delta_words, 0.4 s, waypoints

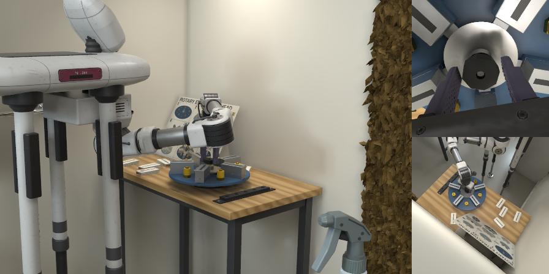R 19 501 2049, 0 100 0, -71 0 70, 52. Base. Camera 595, 0 20 98, 100 -1 0

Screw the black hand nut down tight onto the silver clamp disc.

R right 0 ccw 56 B500500500
